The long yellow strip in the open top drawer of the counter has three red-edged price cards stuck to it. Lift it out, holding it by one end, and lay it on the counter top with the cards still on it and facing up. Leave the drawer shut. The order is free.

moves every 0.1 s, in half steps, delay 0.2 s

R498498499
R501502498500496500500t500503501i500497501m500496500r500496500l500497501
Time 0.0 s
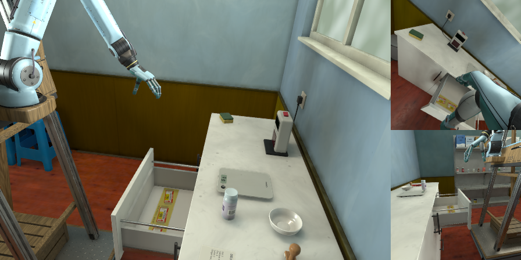C526 R447608555500600500599500487096t515488623i521606624m504606625r487607622l472604602e375478526

R504508495500490500500t500507501i500493501m500493500r500493500l500495503
R509516488500480500500t500510501i500490501m500490500r500490500l500493504
R511524483500472500500t500511500i500490500m500489500r500490500e518508503
R512528479500466500500t500505500i500497500m500495500r500494500l501495502e545504483
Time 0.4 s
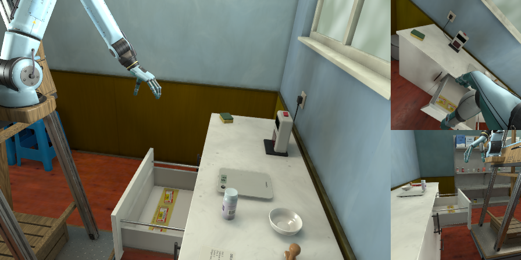C526 R447609555500600500600500490092t515493624i521600626m504601625r488601622l472601604e375478526

R514534475500460500500t500508501i500496500m500498500r500494500l501495502
R515536476500456500500t500502500i500499500m500499500r500499500l500501499
R516538474502452501500t500503500i500496500m500496500r500497500l499500500
R517534478502456501500t500508500i500496500m500497500l500498501
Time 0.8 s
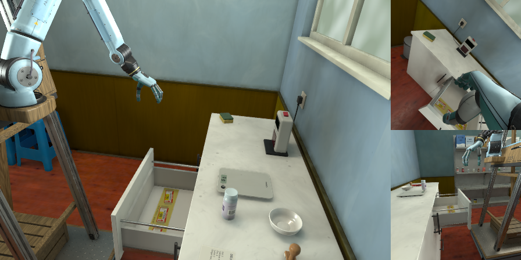C526 R450615551500600499599500511075t515503625i521593626m504594625r488592622l473594607e381479524

R514530480502460501500t500499500i500501500m500499500r500499500
R513526483503464499500t500499500i500501500m500499500r500499500
R511526483501466498500i500499500e573520436
R511528483500468500500i500498500e583526414
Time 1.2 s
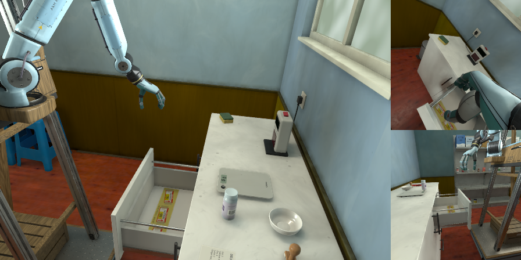C526 R453621547499600499593501536069t515506625i521591626m504591625r488590622l472593608e398481513

R511528483500468500500m500499500e595534388
R513528481502466501500e598544368
R514526480502466501500e592554362
R516528480502464501500e584562361
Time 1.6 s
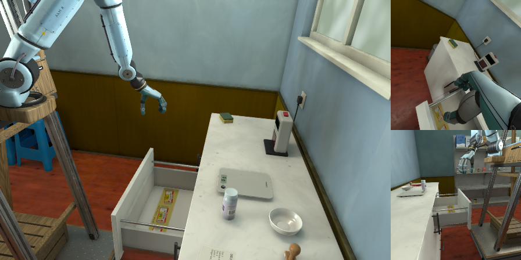C526 R455626544500600499584501554070t515504625i521589626m504590625r488590622l473592608e412485500

R518536475502456501500e586582344
R522546470502444501500e584604333
R526554465502434501500e572616335
R527558463502430501500e556614361
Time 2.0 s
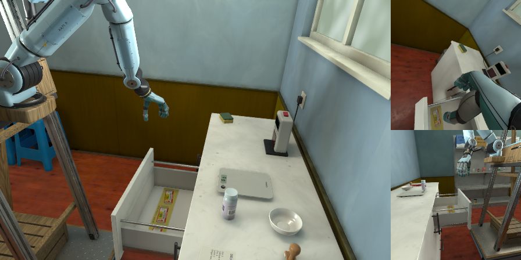C526 R458632540499600499569501572070t515504625i521589626m504589625r488590622l473592608e427495476

R527562461503428499500
R527562461503426499500
R528564459502426501500
R529562462502426501500
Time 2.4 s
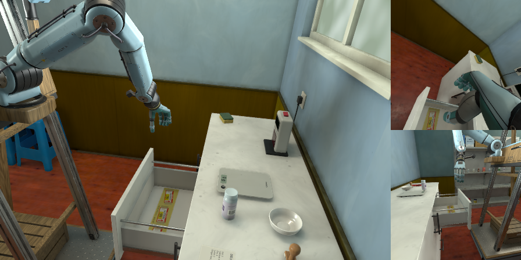C526 R463642534500600500534500594070t515504625i521589626m504589625r488590622l473592608e438514452

R529562462502426501500
R529562462502426501500
R527562461500426500500
R527562461500426500500
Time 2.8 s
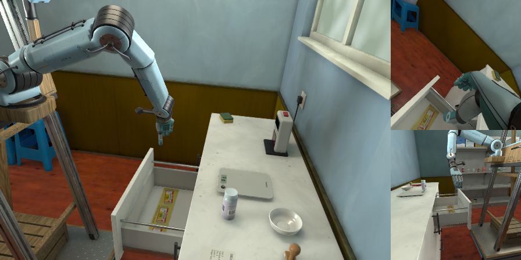C526 R468653527500600501489499599070t515504625i521589626m504589625r488590622l473592608e443526449

R527562461500426500500
R529560462500426500500
R523562466500428500500e528558613
R515564471500428500500e522562617
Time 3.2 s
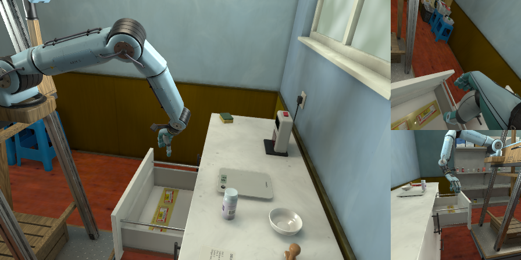C526 R473665520499600501447499585070t515504625i521589626m504589625r488590622l473592608e449534461

R502566484500426500500e516566623
R490570492498426499500e508566622
R478568502498430499500
R469566508498436499500e492556612
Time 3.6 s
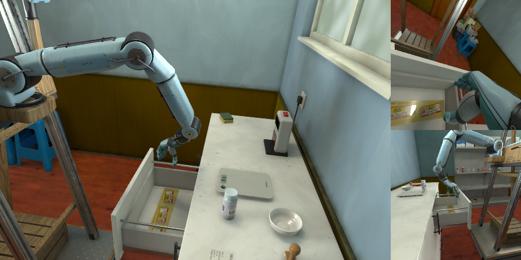C526 R476676515498600502416498554070t515504625i521589626m504589625r488590622l473592608e454545480

R462556509498450499500e488544600
R459544508498462499500e486530584
R455530507500478500500e484512567
R453520506e485502552
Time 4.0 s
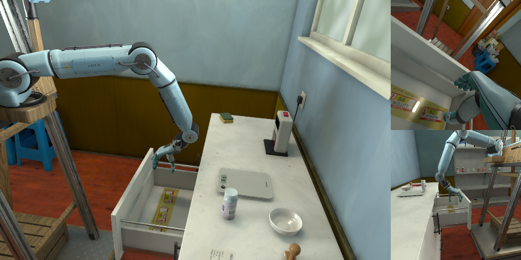C526 R471688517498600500402498520070t515504625i521589626m504589625r488590622l473592608e453555500

R450516507e484498549
R447514506e482494549
R449514506498500499500e483496545
R453512506m500502500e483500547
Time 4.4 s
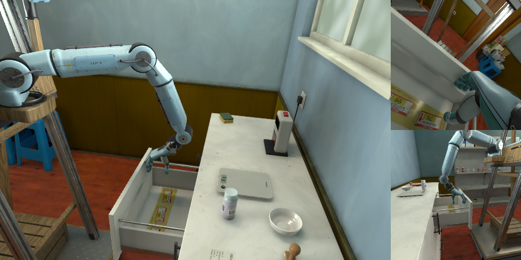C526 R463691518498600500401498513069t515504625i521589626m504588626r488590622l473592608e450556510

R468514505e485508539
R484520503m500502500e490516528
R506540500e492546527
R526560499e491576531
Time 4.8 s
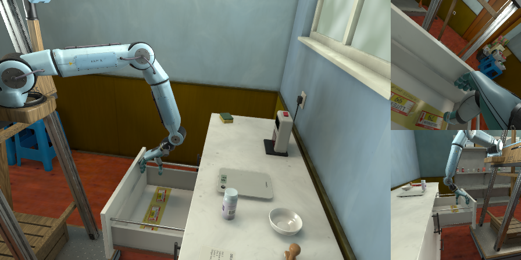C526 R456694519497600500401498513069t515504625i521589626m504589626r488590622l473592608e447557518

R539576499e494602521
R545584500
R539574499501500498500m500499500
R530554499
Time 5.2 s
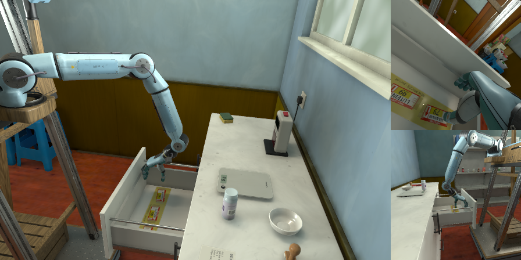C526 R461705519497600500401497513070t515504625i521589626m504590625r488590622l473592608e446568522

R517530500
hold
hold
hold
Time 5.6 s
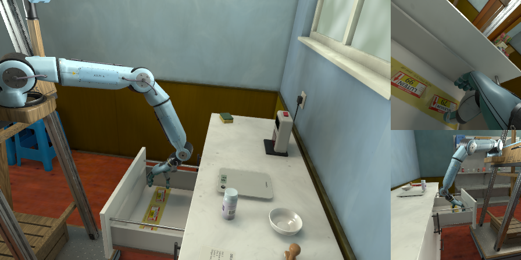C526 R466714519498600500401498513070t515504625i521589626m504589625r488590622l473592608e446582520

hold
hold
hold
R498496499
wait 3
R499504502
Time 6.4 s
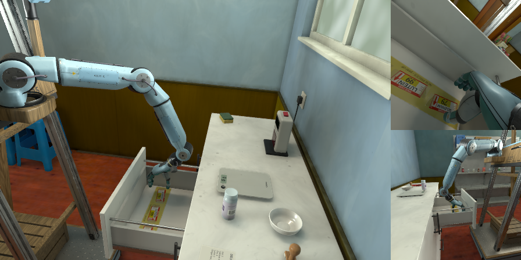C526 R466714519498600500401498513070t515504625i521589626m504589625r488590622l473592608e446582520

R502512505
R505526510
R505538515
R505546515
R506548513e483566504
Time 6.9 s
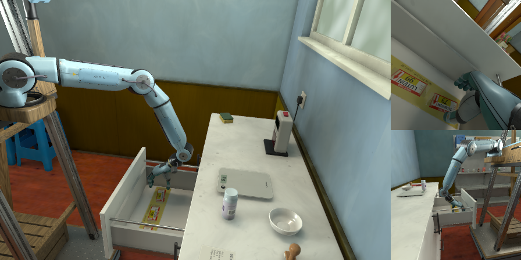C526 R467716519498600500401498513070t515504625i521589626m504589625r488590622l473592608e446585520

R504544508
R500538504
R499530502
R498526499
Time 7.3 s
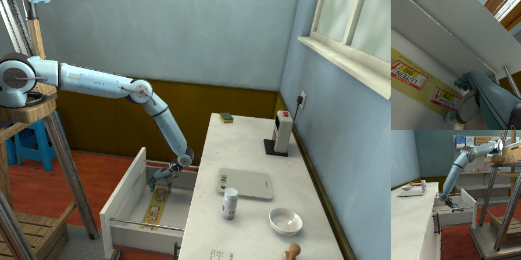C526 R468725522498600500401498513070t515504625i521589626m504589625r488590622l473592608e443596520

R500518500
R498512499
R498510499
Rt500499500
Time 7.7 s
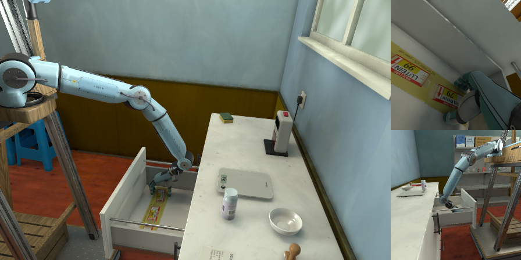C526 R468729522499600500401499513069t515505625i521589626m504589625r488590622l473592608e442601519

hold
Rt500498500
hold
Rt500501500i500499500m500498500r500498500l500499501
R498512499t500505500i500496500m500495500r500495500l500495501
Rt500508500i500492500m500491500l500494501
Rt500505500i500490500m500489501r500495500l500497500
Rt499505500i500495500m500495500r500495500l499501499
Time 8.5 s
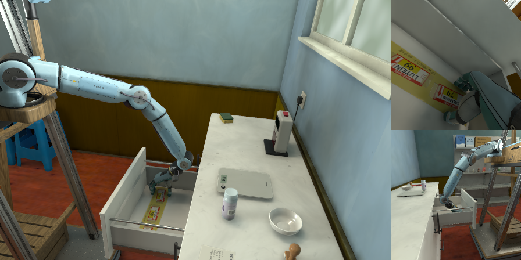C526 R468729522499600500401499513069t515505624i521589626m504590625r488588622l473589609e442601519

Ri500495500m500501500r500495500l499503498
R496512499t499506500i500496500
R496510499t499507500l499504498
R496506499l499507498
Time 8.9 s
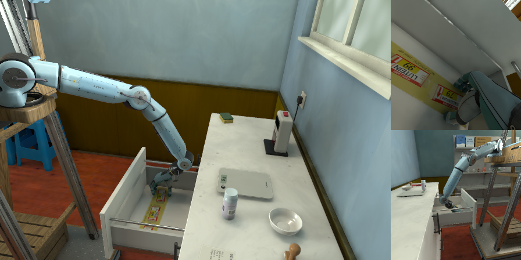C526 R468729522499600500401499513063t516506624i521583625m504585625r488581622l473582611e442601519

R496498499l499508498
R496488499
R496472500t500502500i500500499
R497456501t501508500i500496500m500498500r500499500
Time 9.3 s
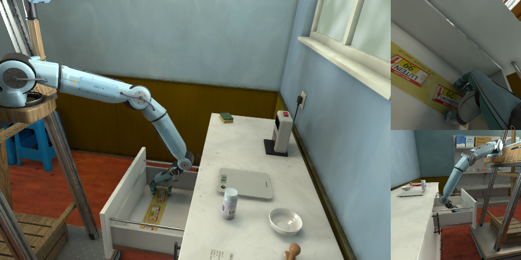C526 R468729522499600500401499513062t515507624i521582626m504586625r488580622l473587610e442601519

R497448501t501515500i500493500m500496500
R498448499t502520499i500490500m500495500
R498456499t501518498
R500468500
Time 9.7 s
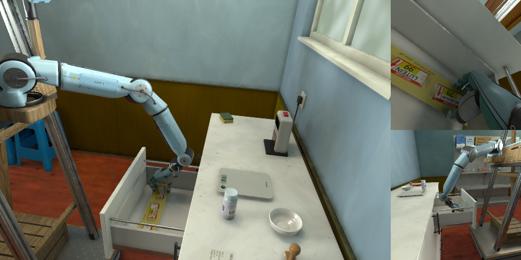C526 R468722522499600500401499513057t515512625i521578625m504589626r488579622l472590609e443594521

R500480500
hold
hold
R498498499r500498500
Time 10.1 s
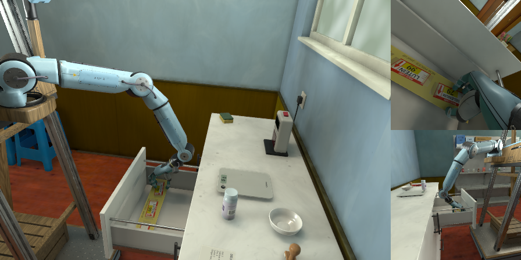C526 R468717522498600500401498513052t516516624i521573625m504593626r488579622l472590609e444588523

R498498499500502500500
hold
hold
R500502500
R498508499
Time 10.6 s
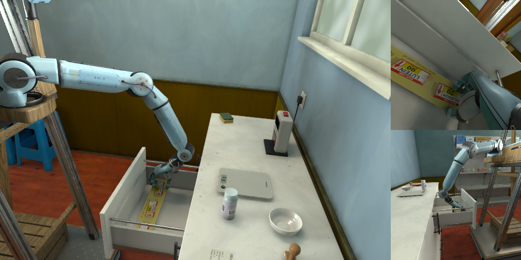C526 R468717522498600500401498514052t516515624i521573625m504593626r488579622l472590609e444588523

R498516499
R498524499
R498532499
R498538499
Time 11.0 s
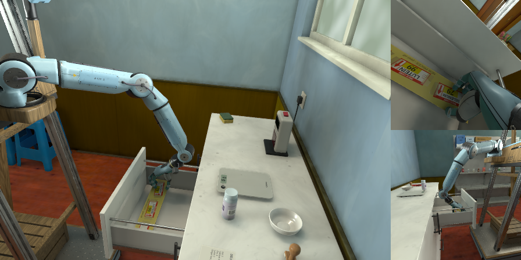C526 R468719522498600500401498514052t516516624i521573625m504593626r488578622l472590609e444589523

R498538499
R498534499
R500524500r500501500
R500516500
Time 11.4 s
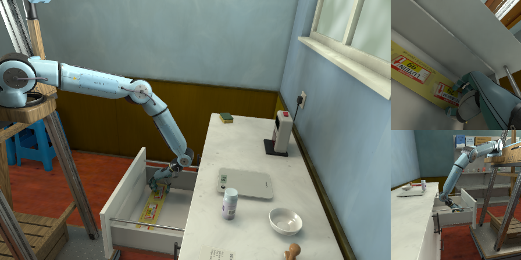C526 R468725522498600500401498514052t516516624i521573625m504593626r488577622l472590609e443596521

hold
hold
Rt499491501i500506500m500495500r500501500l500495501
Rl500494500
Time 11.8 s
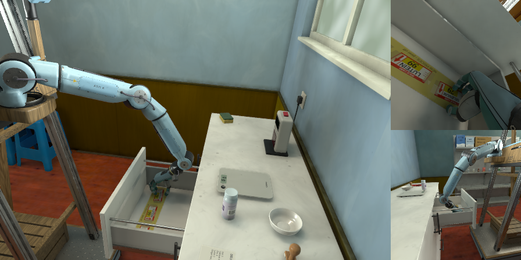C526 R468729522498600500401498514039t516524623i521573625m504584625r488578622l472590609e442601520

Rr500501500
hold
Rl500498500
R498496499t500497500i500502500m500502500r500502500l500499500
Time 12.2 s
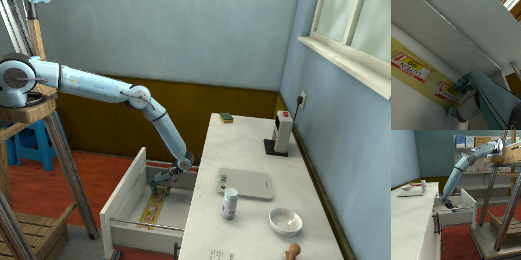C526 R468729522498600500401498514047t515516624i521578625m504579625r488579622l472584609e442601520

R498492499t500494500i500506500m500505500r500506500l500503500
R498484499t500491500i500509500m500508500r500509500l500508500
R500474500t500489500i500511500m500510500r500511500l500508499
R500468500t500491500i500509500m500509500r500509500l500506499
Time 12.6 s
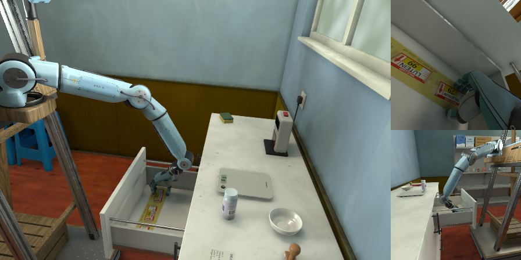C526 R468728522498600500401498514056t515512624i521582625m504583625r488583622l472585609e442600520

R500470500i500505500
R498478499l500503499
hold
hold
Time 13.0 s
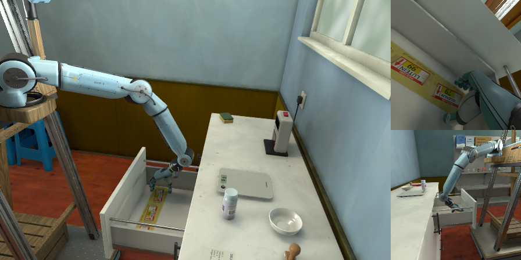C526 R468724522498600500401498514076t515502624i521592625m504593625r488593622l472593608e443595521

hold
R494500500t500502500i500499500m500499500l500499500
R489502500500502500500m500499500r500497500l500497501
R485506501t501508501i500496501m500498500
R485512501t500502500i500498500r500499500
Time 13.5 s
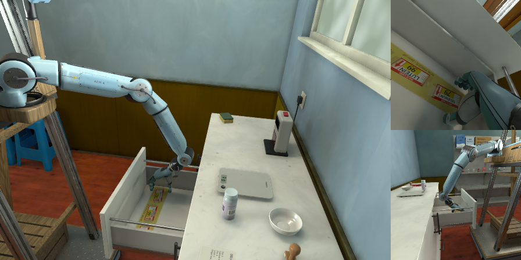C526 R467723522498600500401498514075t515502624i521592625m504592625r488593622l472594608e443594522

R489520502t500503500i500498500r500499500
R491526501500502500500t500498500m500498500
R496528500
R498526499m500499500
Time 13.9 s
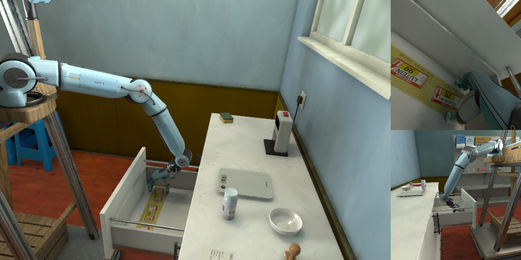C526 R465726522498600500401498515069t515506624i521589625m504591625r488591622l472592608e443595522

R498520499
R500512500
hold
hold
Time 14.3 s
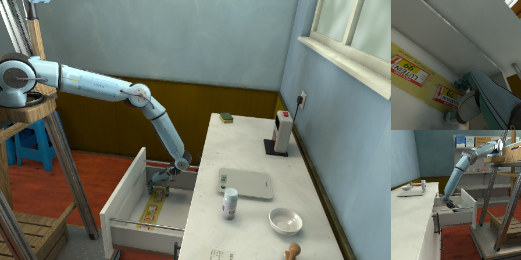C526 R465729522499600500401499516069t515505625i521589625m504590625r488590622l472592608e442599521

Rt499498500
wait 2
Rt499502500i500497500m500496501r500497500l500493501
R496512499t499506500i500493500m500493500r500493500l500492501
Rt499509500i500495500m500489500r500490500l500493501
Rt499505500i500495500r500495500l500496500
Ri500495500m500501500r500496500
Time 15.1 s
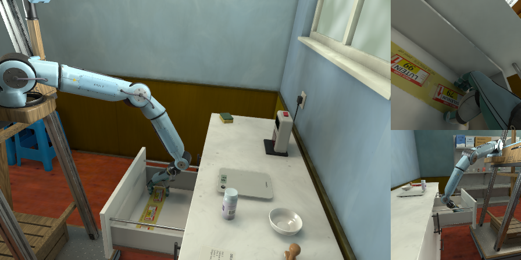C526 R465729522499600500401499516067t516505624i521586625m504590625r488587622l472586609e442599521

hold
Rt499506500i500495500
hold
hold
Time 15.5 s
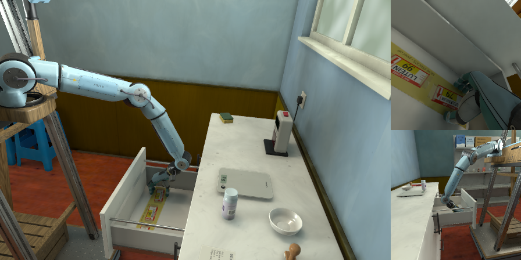C526 R465729522499600500401499516064t516506624i521584625m504585625r488581622l472581609e442599521

Rt499507500
hold
hold
Ri500499500
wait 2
Rt499506500i500498500m500499500
Rt500512500i500494500m500497500
Rt500519499i500491500m500495500
Rt500521499i500490500m500495500
Rm500495500r500499500
R494512498t500520498i500491499
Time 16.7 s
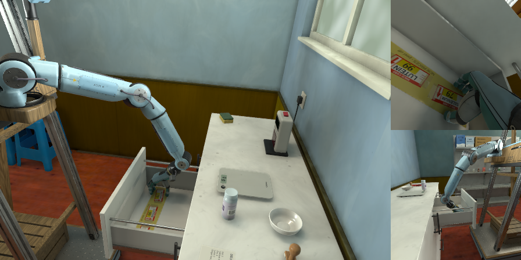C526 R466729522499600500401499516062t516508624i521583625m504585625r488580622l472581609e442599521

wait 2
R494510498
R494506498
R494498498
R494488498
R496472499
R498456499
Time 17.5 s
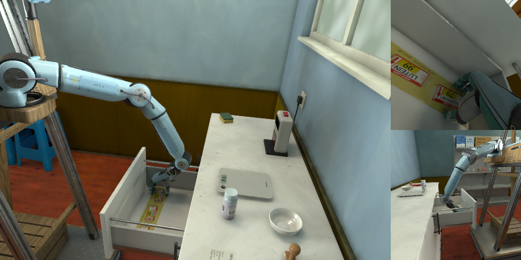C526 R465729522499600500401499516061t515508624i521583625m504586625r488579622l472581609e442599521

R500448500
R498448499
R498456499
R498466499
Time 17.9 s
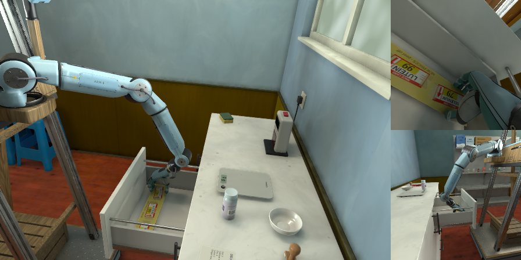C526 R465724522498600500401498516061t514509624i521583625m505586625r488579622l472581609e443593523

hold
R500490500
hold
hold
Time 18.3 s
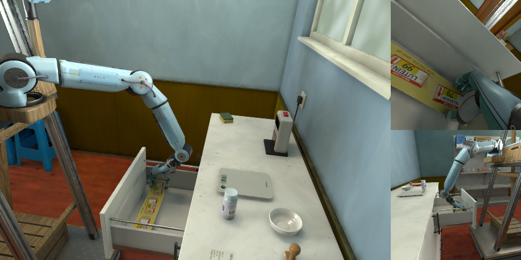C526 R465717522498600500401498516061t514509624i521583625m505587625r488579622l472581609e443586525

R498488499
R498476499e504474500
R498452499
R500430500
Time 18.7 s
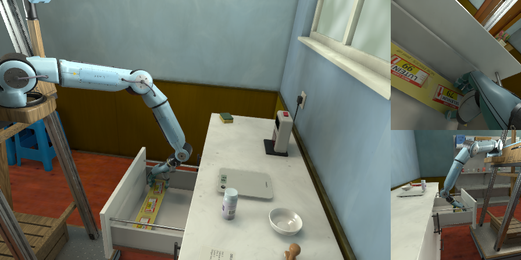C526 R465716522498600500401498516061t514509624i521583625m505587625r488579622l472581609e443586525

R500404500
R500386500
R498372499
R498366499
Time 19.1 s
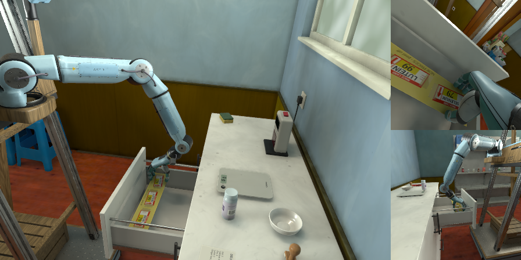C526 R465704522498600500401498516061t514509624i521583625m505587625r488579622l472581609e444575526

R498364499
R498366499e478384501
R499374502500494500500
R503388503500486500500
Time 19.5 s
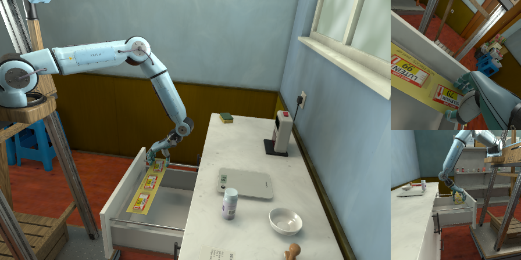C526 R465681522499600500401499516061t514509624i521583625m505587625r488579622l472581609e442554529

R507414505500472500500
R513438505497460501500e468474535
R517464506497444501500e458510566
R521480508497434501500e451536586
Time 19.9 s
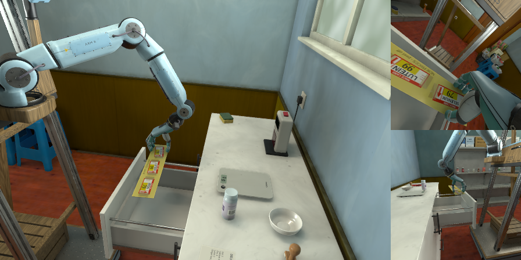C526 R466663523499600500400499505061t514509624i521583625m505587625r488579622l472581609e437538530

R522490510500428500500e445554597
R526494510500428500500e440558593
R531496507500428500500e436560587
R534496506498428499500e440558576
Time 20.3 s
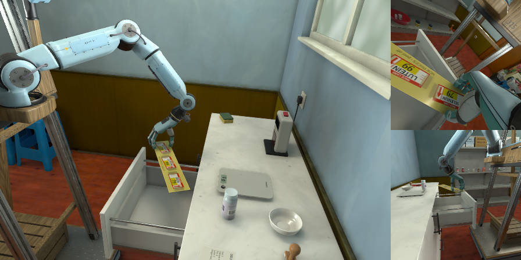C526 R470659524498600500406498467061t514509624i521583625m505587625r488579622l472581609e429542542

R537496505499426497500e437556571
R537498505499426497500e438556564
R537498503500426500500e440556557
R539498504500426500500e443550549
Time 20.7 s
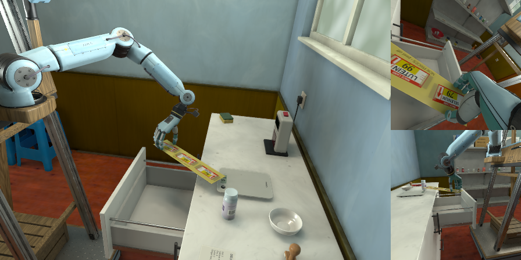C526 R476659525499600499429498430061t514509624i521583625m505587625r488579622l472581609e419552556

R539498504500426500500
R539498504499428497500e452528538
R542498501499428497500
R545498500499428497500
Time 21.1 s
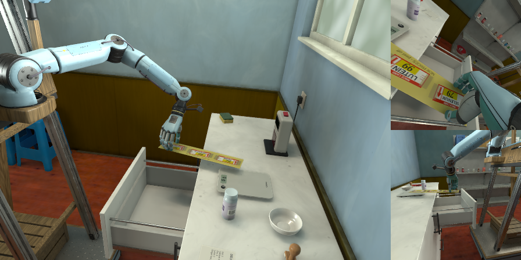C526 R483659526499600499466499406061t514509624i521583625m505587625r488579622l472581609e409560565

R554498499500426500500
R561502497500426500500
R572504497501426498500
R579504495501428498500
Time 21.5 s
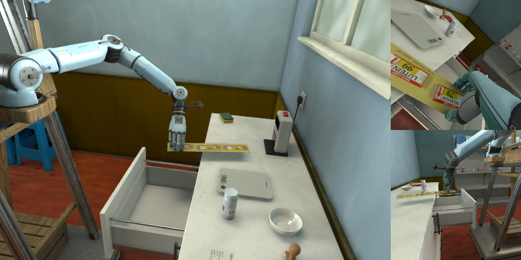C526 R492659526499600498510499401061t514509624i521583625m505587625r488579622l472581609e404561568

R584504493501428498500
R586504492501428498500e534506478
R586506492501428498500e541502470
R586506492501426498500e555484455
